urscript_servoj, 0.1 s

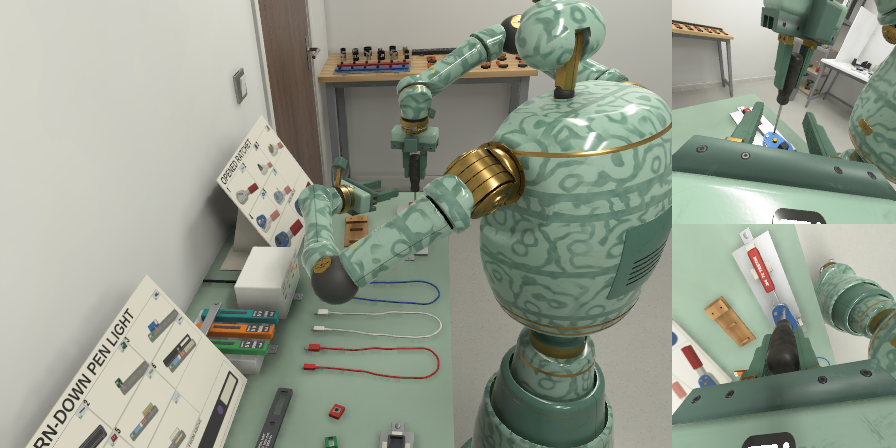R joints 124 -1 -116 89 -83 79 112, 426 49 189, 0 0 -100, -84 -55 0, 29. L joints 37 56 -39 105 156 -68 120, 429 148 182, -1 -98 -17, -100 0 1, 56. Torso joints 345. Base. Camera -564 984 875, 71 -48 -52, -60 -80 -8
servoj([2.1555, -0.0112, -2.0169, 1.5620, -1.4449, 1.3862, 1.9540]) # right
rq_move(188) # right
servoj([0.6440, 0.9838, -0.6850, 1.8308, 2.7221, -1.1897, 2.0900]) # left
rq_move(126) # left
set_torso([0.345])
set_base([0.000, 0.000, 0.0000])

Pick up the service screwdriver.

servoj([2.1631, -0.0160, -2.0346, 1.5610, -1.4160, 1.3649, 2.4458]) # right
rq_move(254) # right
servoj([0.6457, 0.9831, -0.6856, 1.8300, 2.7217, -1.1900, 2.0915]) # left
set_base([0.000, 0.000, -0.0002])
